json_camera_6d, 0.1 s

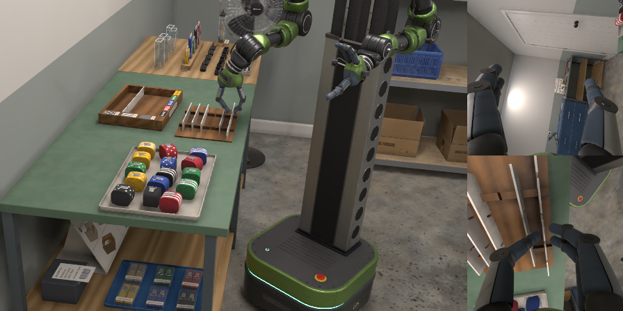R -7 -167 2107, 4 90 43, 99 1 -10, 12, tips 0 -15 145, 12 14 146, -12 14 146. L 292 -240 1672, -62 13 -77, -18 93 31, 126, tips 0 75 145, 12 -74 147, -12 -74 147. Base. Camera 845, 7 -89 -44
{"right": {"position": [-0.007, -0.167, 2.107], "rotation": [0.094, -0.431, 0.898, 0.995, 0.006, -0.101], "gripper": 0.012, "thumb": [0.000, -0.015, 0.145], "index": [0.012, 0.014, 0.146], "middle": [-0.012, 0.014, 0.146]}, "left": {"position": [0.292, -0.240, 1.672], "rotation": [-0.762, -0.330, 0.557, -0.181, 0.935, 0.306], "gripper": 0.126, "thumb": [0.000, 0.075, 0.145], "index": [0.012, -0.074, 0.147], "middle": [-0.012, -0.074, 0.147]}, "base": [0.000, 0.000, 0.000]}

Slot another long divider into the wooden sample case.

{"right": {"position": [-0.007, -0.166, 2.107], "rotation": [0.093, -0.429, 0.899, 0.995, 0.002, -0.102], "gripper": 0.013, "thumb": [0.000, -0.015, 0.145], "index": [0.012, 0.014, 0.146], "middle": [-0.012, 0.014, 0.146]}, "left": {"position": [0.292, -0.240, 1.672], "rotation": [-0.762, -0.331, 0.557, -0.181, 0.934, 0.307], "gripper": 0.126, "thumb": [0.000, 0.075, 0.145], "index": [0.012, -0.074, 0.147], "middle": [-0.012, -0.074, 0.147]}, "base": [0.000, 0.000, 0.000]}
